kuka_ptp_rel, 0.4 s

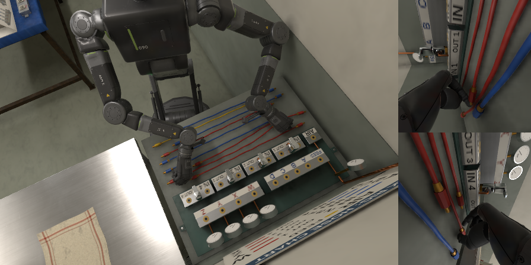R joints 52 -3 -85 64 -4 -86 40, 537 -4 12, 24 -68 -69, 94 33 1, 10, tips 14 28 124, 15 64 126, 6 44 74, -10 40 66, -21 39 60. L joints 1 61 -30 104 -4 -81 44, 348 542 8, -23 68 -70, -95 -32 0, 0, tips 10 -60 115, 22 -23 110, 6 -48 67, -10 -41 59, -21 -40 54. Torso joints 390. Base. Camera 759 140 1076, -38 -1 -93, 13 99 -7

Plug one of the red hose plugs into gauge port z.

R: PTP_REL {A1 0.02, A2 -0.21, A3 -0.01, A4 -0.32, A5 0.01, A6 0.08, A7 -0.03}
R: GRIP(10.9)
R: SET_index({index_x 0.0, index_y 1.1, index_z -0.3})
L: PTP_REL {A1 0.02, A2 -0.01, A3 0.02, A4 -0.21, A5 0.07, A6 0.22, A7 -0.03}
L: GRIP(17.6)
L: SET_thumb({thumb_x -7.5, thumb_y 40.4, thumb_z 12.1})
L: SET_index({index_x -6.4, index_y -53.4, index_z 15.6})
L: SET_middle({middle_x -0.1, middle_y -0.1, middle_z 6.0})
L: SET_ring({ring_x 0.1, ring_y 0.8, ring_z 3.7})
L: SET_little({little_x -0.1, little_y 1.0, little_z 4.7})
